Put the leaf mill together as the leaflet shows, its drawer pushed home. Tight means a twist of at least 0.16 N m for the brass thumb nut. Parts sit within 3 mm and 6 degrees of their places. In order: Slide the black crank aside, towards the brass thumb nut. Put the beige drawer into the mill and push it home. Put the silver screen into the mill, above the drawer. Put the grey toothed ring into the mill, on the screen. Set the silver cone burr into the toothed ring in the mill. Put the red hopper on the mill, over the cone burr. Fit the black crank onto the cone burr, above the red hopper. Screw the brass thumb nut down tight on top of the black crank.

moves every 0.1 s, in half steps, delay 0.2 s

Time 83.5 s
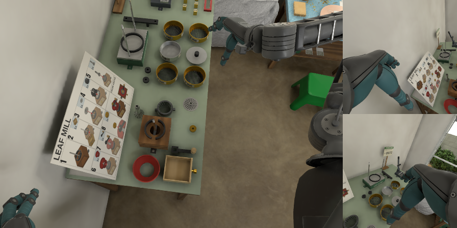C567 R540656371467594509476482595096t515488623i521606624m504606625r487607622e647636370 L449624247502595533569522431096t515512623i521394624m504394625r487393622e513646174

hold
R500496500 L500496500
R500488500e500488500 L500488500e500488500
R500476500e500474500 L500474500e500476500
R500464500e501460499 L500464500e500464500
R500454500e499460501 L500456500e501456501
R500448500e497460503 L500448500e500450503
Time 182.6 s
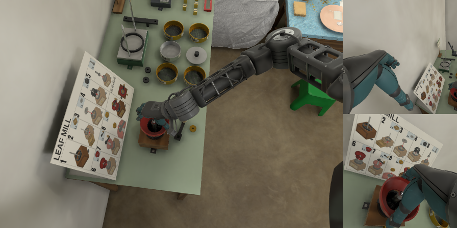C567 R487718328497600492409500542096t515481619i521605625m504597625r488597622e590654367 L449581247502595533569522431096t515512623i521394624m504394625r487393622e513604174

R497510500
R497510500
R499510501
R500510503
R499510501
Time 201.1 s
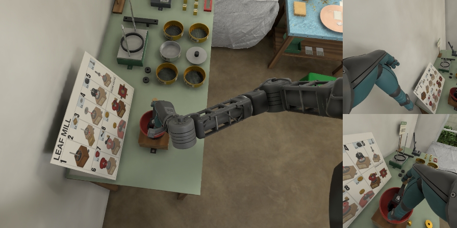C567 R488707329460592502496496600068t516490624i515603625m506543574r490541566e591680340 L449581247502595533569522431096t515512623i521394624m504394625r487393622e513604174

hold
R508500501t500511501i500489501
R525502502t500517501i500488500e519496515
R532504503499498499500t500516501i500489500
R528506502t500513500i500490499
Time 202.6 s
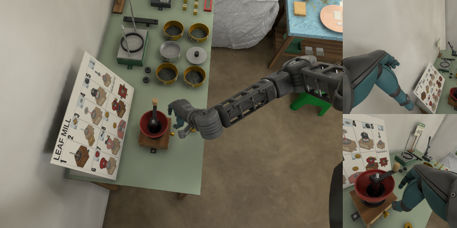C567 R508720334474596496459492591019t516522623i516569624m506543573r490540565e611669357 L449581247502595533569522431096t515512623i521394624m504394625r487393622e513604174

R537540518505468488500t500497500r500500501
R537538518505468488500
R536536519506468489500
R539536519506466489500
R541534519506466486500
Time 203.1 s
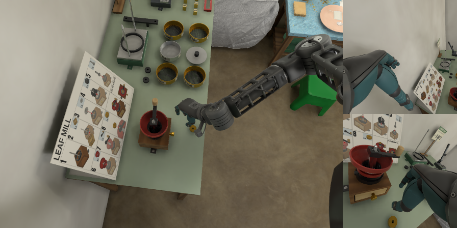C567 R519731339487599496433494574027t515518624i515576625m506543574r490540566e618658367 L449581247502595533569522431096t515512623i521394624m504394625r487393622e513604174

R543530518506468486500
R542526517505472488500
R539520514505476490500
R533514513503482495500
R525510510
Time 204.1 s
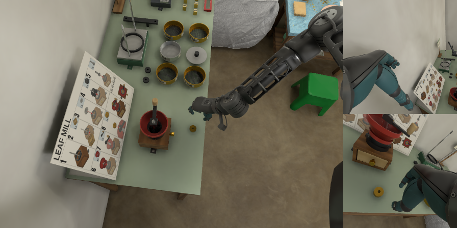C567 R535740345500600500412500548027t515518624i515576625m506543574r490540566e621642375 L449581247502595533569522431096t515512623i521394624m504394625r487393622e513604174

R492516488
R485534474
R480542459e493564468
R477538459
R481528469
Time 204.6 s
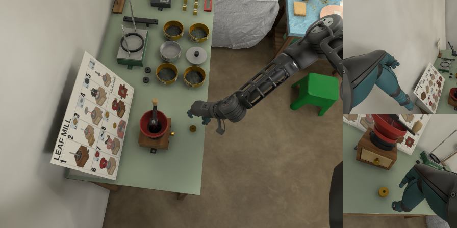C567 R531747339500600500412500548027t515518624i515576625m506543574r490540566e621651370 L449581247502595533569522431096t515512623i521394624m504394625r487393622e513604174

R491520481
R498518494
R499520499
hold
R500504500
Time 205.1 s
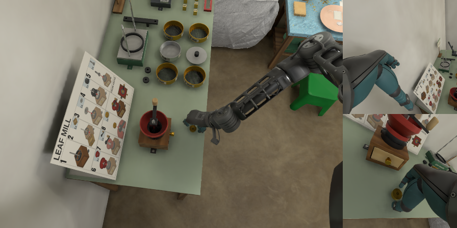C567 R529753335500600500412500548027t515518624i515576625m506543574r490540566e620659365 L449581247502595533569522431096t515512623i521394624m504394625r487393622e513604174

hold
hold
Rt500505500i500496500
hold
Ri500496500
Rt500503500i500496500
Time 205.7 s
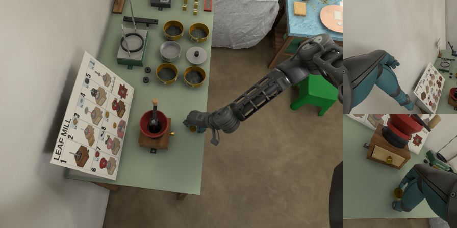C567 R529753335500600500412500548022t515521624i515573625m506543574r490540566e620660365 L449581247502595533569522431096t515512623i521394624m504394625r487393622e513604174

Rt500503500
Rt500503500i500496500
Rt500503500i500496500
Rt500503500i500496500
Rt500503500i500496500
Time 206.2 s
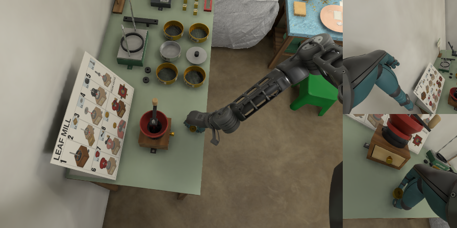C567 R529753335500600500412500548015t515525624i515569625m506543574r490540566e620660365 L449581247502595533569522431096t515512623i521394624m504394625r487393622e513604174

Rt500503500i500501500
Rt500502500i501497500
Rt500508498i501491498m500500498r500501498
Rt501514496i502484495m500500497r500500497
Rt501516496i502484495m500500497r500500497
Rt501516495i502483495m500500497r500500497
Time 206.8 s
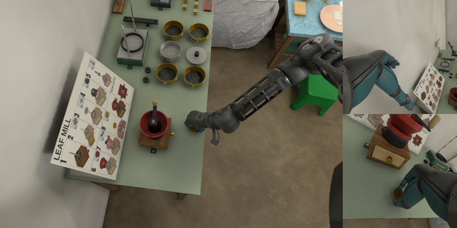C567 R529753335500600500412500548011t515528624i515566625m506543572r490540564e620660365 L449581247502595533569522431096t515512623i521394624m504394625r487393622e513604174

R500500500t501517495i502484495m500500497r500500497
Rm500500497r500500497
Rm500500497r500500497
hold
R500496500m500500497r500501497
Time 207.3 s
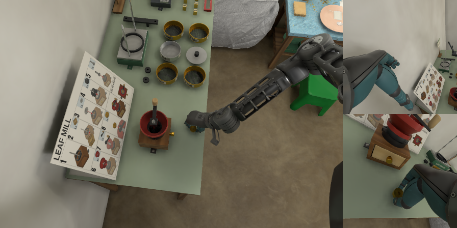C567 R529753335500600500412500548011t515528624i515565625m507543568r490540560e620660365 L449581247502595533569522431096t515512623i521394624m504394625r487393622e513604174

R500480500
R497462500
R496460501m500501498r500501499
R494466500500496500500
R493462498500488500500
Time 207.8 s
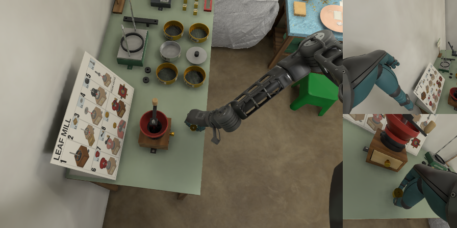C567 R529746335500600500412500548011t515528624i515565625m507544564r490542556e620656367 L449581247502595533569522431096t515512623i521394624m504394625r487393622e513604174

R487448498500480500500m500501499r500501499
R482436497500474500500
R475432496500468500500
R469432495500466500500
R463434495500466500500
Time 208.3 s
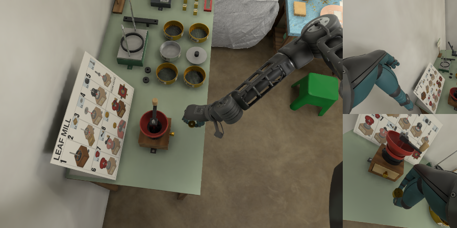C567 R525733335500600500405500530012t515528624i515565625m507545563r490543555e617645374 L449581247502595533569522431096t515512623i521394624m504394625r487393622e513604174

R459436493500466500500
R454440493500466500500
R448444493499466501500
R445448492499466501500
R442454492500466500500
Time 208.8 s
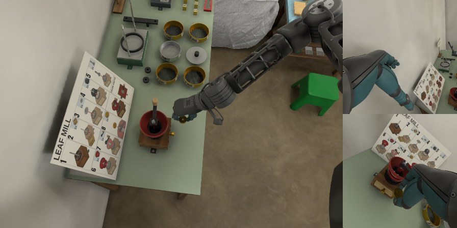C567 R513716333500600500400500498012t515528624i515565625m507545563r490543555e611636378 L449581247502595533569522431096t515512623i521394624m504394625r487393622e513604174

R440460492500466500500
R441470491500468500500
R447480491500474500500
R459488493500484500500
R469494495500492500500
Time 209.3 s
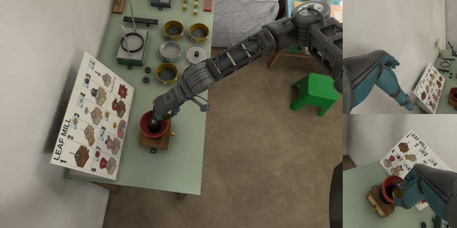C567 R498707331500600500405500470012t515528624i515565625m507545563r490543555e602641376 L449581247502595533569522431096t515512623i521394624m504394625r487393622e513604174

R466498495
R462500493
R473500494
hold
hold
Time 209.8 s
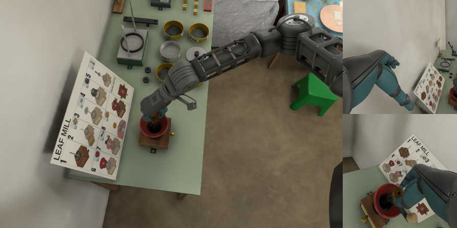C567 R489706329500600500406500466012t515528624i515565625m507545563r490543555e595647372 L449581247502595533569522431096t515512623i521394624m504394625r487393622e513604174

hold
R499500501
hold
R500500500
R500504500
R500508503499500499500
R500510503
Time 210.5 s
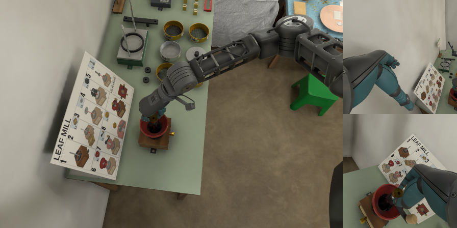C567 R489706329500600500406500466012t515528624i515565625m507545563r490543555e595647372 L449581247502595533569522431096t515512623i521394624m504394625r487393622e513604174

R499510501
R500510500
R500510500
R500510500
R500510500
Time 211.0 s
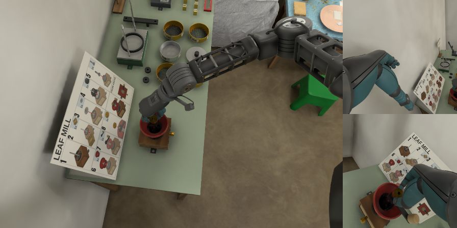C567 R489709329501600499406500466012t515528624i515565625m507545563r490543555e594648372 L449581247502595533569522431096t515512623i521394624m504394625r487393622e513604174

R500510500
R500510500500506500500
R501498501500500500500
hold
hold
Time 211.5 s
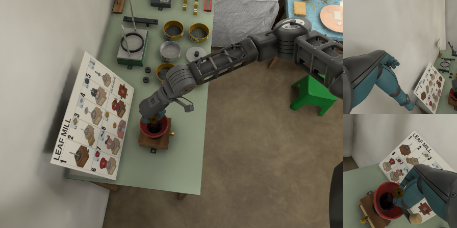C567 R489711329500600499405500468012t515528624i515565625m507545563r490543555e594648371 L449581247502595533569522431096t515512623i521394624m504394625r487393622e513604174

hold
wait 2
R500500500500532500500
R500500500500560500500
R501500501500548500500
hold
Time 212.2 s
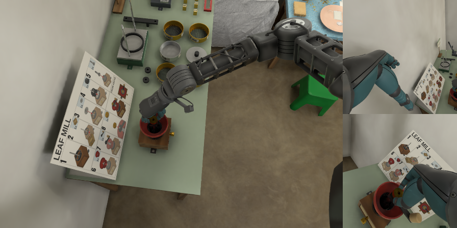C567 R489710329500600499402500481012t515529624i515566625m507545563r490543555e595650370 L449581247502595533569522431096t515512623i521394624m504394625r487393622e513604174

hold
hold
Rt501509498i501491498
R501500501t500501500i500499500
R508500501t500498500i500502500
R516502500501500499500t500496500i500504500
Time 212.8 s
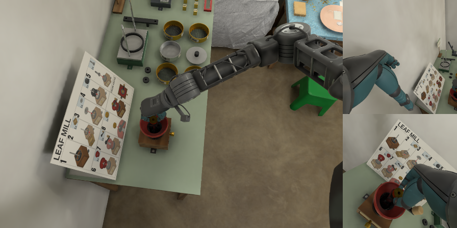C567 R489710329500600499400500495013t515528624i515566625m507545563r490543555e595651370 L449581247502595533569522431096t515512623i521394624m504394625r487393622e513604174

R520504501t500490500i500508500m500499502r500499502
R523504501t500490500i500508499m500499506r500499505
Ri501505499m500498507r500499506
Rt500496500i501501499m500499507r500499505
Rm500500506r500499505
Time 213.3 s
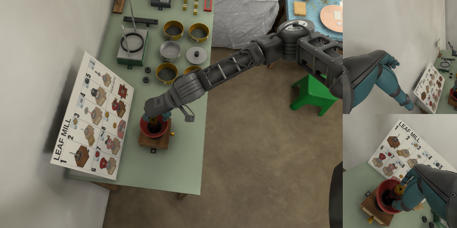C567 R493710330500600500400500495030t515517624i515583625m507543569r490542561e598650371 L449581247502595533569522431096t515512623i521394624m504394625r487393622e513604174

Ri500497500r500499504
R503502500i500496500
R505500512i500495501
R510500523i500494501r500500501
R517500525i500492500
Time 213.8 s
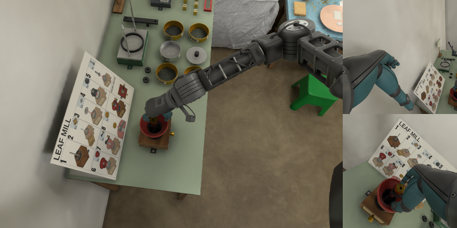C567 R493710330500600500400500495032t515516624i515583625m507544574r490540565e598649372 L449581247502595533569522431096t515512623i521394624m504394625r487393622e513604174

R525500516i500491500
R528500502i500491500
R527502492500500500500i501491500
R521502479
R515502468
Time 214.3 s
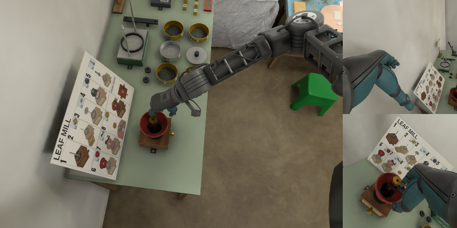C567 R498710334500600500400500496030t515516624i514578626m507544574r490540566e603644374 L449581247502594533569522431096t515512623i521394624m504394625r487393622e513604174

R505502463
R495502464i501502500
R483502472i501506500
R476500482i501509500
R472500495i500511501
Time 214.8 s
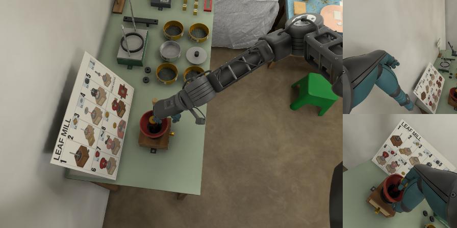C567 R499711327500600500400500496025t515516624i516568624m507544574r490540566e602648373 L449581247502595533569522431096t515512623i521394624m504394625r487393622e513604174

R473498508i499512501
R476498521i499511501
R483498532i498510500
R492496539i498507500
R505498536i498501500
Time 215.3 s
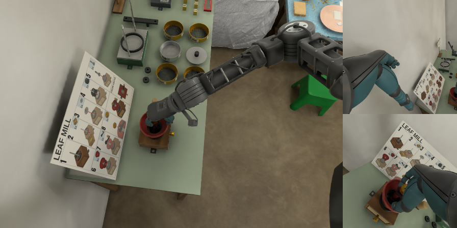C567 R493711329500600500400500495033t515516624i517585625m507544574r490540566e598650371 L449581247502595533569522431096t515512623i521394624m504394625r487393622e513604174

R515500526i498497500
R522500515i498495500
R524500503i499493500
R525500492i500493500
R520500480i501493500
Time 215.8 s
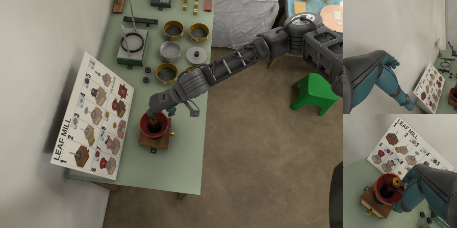C567 R497711334500600500400500496033t515516624i513584625m507544574r490540566e602645374 L449581247502595533569522431096t515512623i521394624m504394625r487393622e513604174

R516500470i502492500
R505502461i502494500
R494502460i502499500
R482502471i501504501
R474502483i501507501
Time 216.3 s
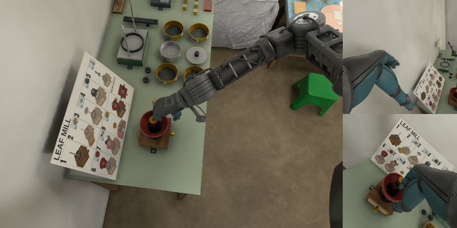C567 R500710328500600500400500496026t515516624i515570625m507544574r490540566e603647373 L449581247502595533569522431096t515512623i521394624m504394625r487393622e513604174

R472500495i500509501
R473500508i500511501
R475498523i499511500
R481498533i498510500
R492498539i498508500
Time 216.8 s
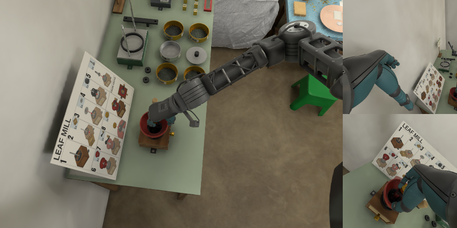C567 R494711326501600499400501495029t515516624i518577626m507544574r490540566e598651371 L449581247502595532569522431096t515512623i521394624m504394625r487393622e513604174

R505498536i498501500
R515500526i498497500
R522500515i498495500
R525500502i499493500
R525500492i500493500
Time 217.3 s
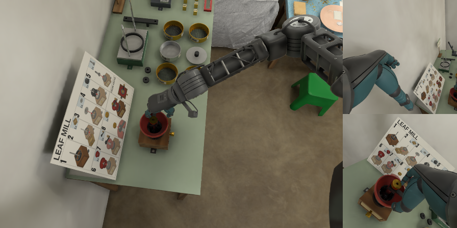C567 R497710334500600500400500496033t515516624i513584625m507544574r490540566e602646373 L449581247502595533569522431096t515512623i521394624m504394625r487393622e513604174

R520502480i501493500
R514502471i502492500
R505502461i502494500
R494502457i502498500
R483502469i501504501
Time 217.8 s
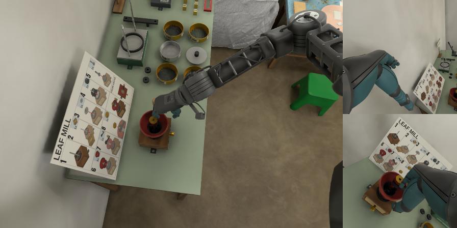C567 R500710330500600500400500497027t515516624i514572625m507544574r490540566e604646374 L449581248502594533569522431096t515512623i521394624m504394625r487393622e513604174

R474502483i501507501
R472500495i500508501
R473500508i500510501
R477498523i499510500
R481498533i498510500
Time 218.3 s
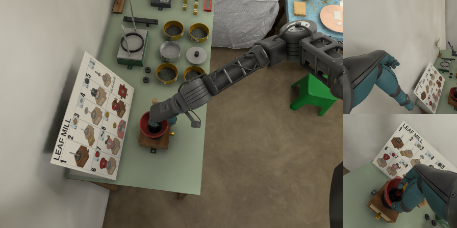C567 R495711325501600499400501495027t515516624i517573625m507544574r490540566e599651371 L449581247502595532569522431096t515512623i521394624m504394625r487393622e513604174

R490498541i498509500
R505500539i498502500
R515502526i498497500
R522500515i498495500
R524500503i499493500
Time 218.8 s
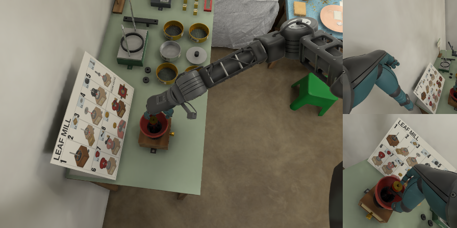C567 R495711333500600500400500495034t515516624i515586625m507544574r490540566e601648373 L449581247502595533569522431096t515512623i521394624m504394625r487393622e513604174

R525500492i500493500
R520502480i501493500
R514502471i502493500
R505502461i502494499
R494502457i502498500
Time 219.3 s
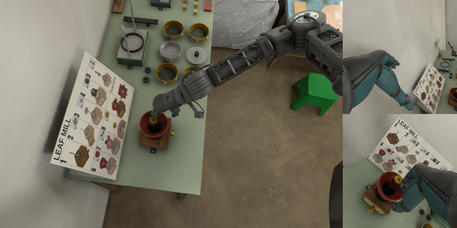C567 R500710332500600501400500497029t515516624i513577625m507544574r490540566e604645374 L449581248502594533569522431096t515512623i521394624m504394625r487393622e513604174

R482502471i501504500
R475500484i501506501
R472500495i500509501
R471500507i500511501
R476500521i499512501
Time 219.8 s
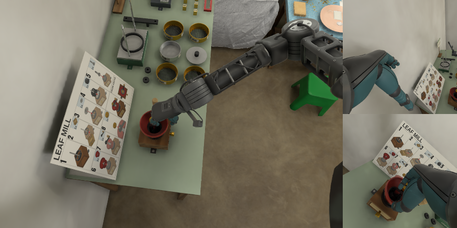C567 R497711325501600500400500495026t515516624i517570624m507544574r490540566e600651371 L449581247502595532569522431096t515512623i521394624m504394625r487393622e513604174

R481498530i498510501
R490498528i498507501
Ri498501500
Ri498497500
R499500501i498495499
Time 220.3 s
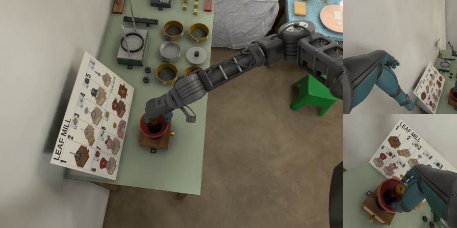C567 R493711329500600500400500495034t515516624i515586626m507544574r490540566e599651371 L449581247502595533569522431096t515512623i521394624m504394625r487393622e513604174

Ri499494500
Ri500494500
Ri500493500
Ri501493499
Ri501492499
Ri501492499
R503500500i501491500
R506500510
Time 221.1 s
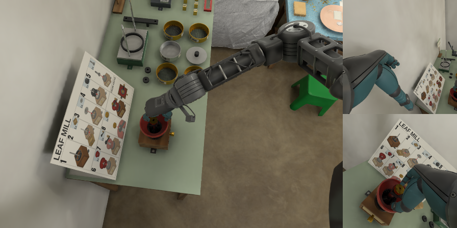C567 R492711330500600500400500496032t515516624i514582625m507544574r490540566e598651371 L449581247502595533569522431096t515512623i521394624m504394625r487393622e513604174

R510500520i501490500
R518500524i501489499
R524502518
R528502505i502490499
R529502490
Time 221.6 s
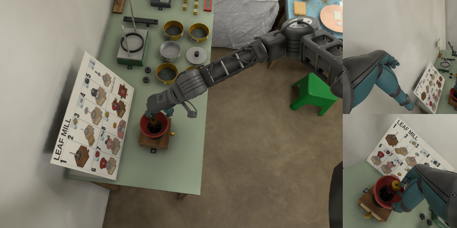C567 R495710334500600500400500496030t515516624i514577625m507544574r490540566e601647373 L449581247502595533569522431096t515512623i521394624m504394625r487393622e513604174

R523502477
R514502471i501499500
R503500470i500502500
R495500470i500505501e486512494
R484500476i500506501
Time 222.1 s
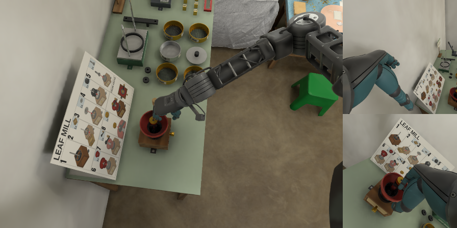C567 R500711329500600500400500496026t515516624i516570624m507544574r490540566e604647373 L449581247502595533569522431096t515512623i521394624m504394625r487393622e513604174

R478500485i500507501
R475500496i499509501
R473498508i499509501
R476498521i498511501
R480498531i498510500
